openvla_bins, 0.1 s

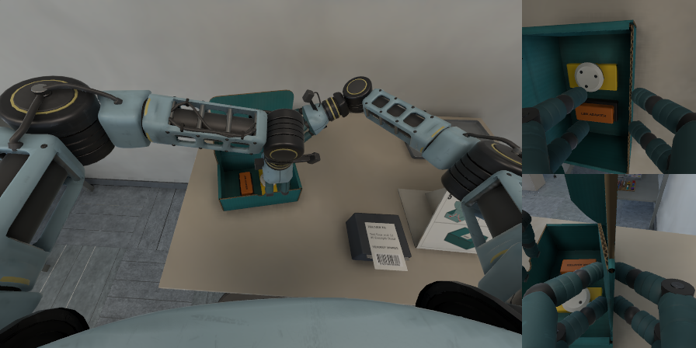R 61 -115 609, -85 39 36, -15 -83 54, 3, tips 19 -10 129, 19 9 128, -19 9 128, -19 -7 128. L 33 10 551, -2 33 94, 10 94 -32, 39, tips 18 28 131, 19 -28 131, -19 -28 131, -19 28 131. Base. Head -3 57. Camera 608, 0 -54 -84

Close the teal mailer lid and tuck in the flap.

128 128 128 128 128 128 0 128 128 128 128 128 128 128 128 128 128 128 128 127 114 119 141 125 128 90 128 128 128 128 128 128 128 128 128 128 128 128 128 128 128 128 128
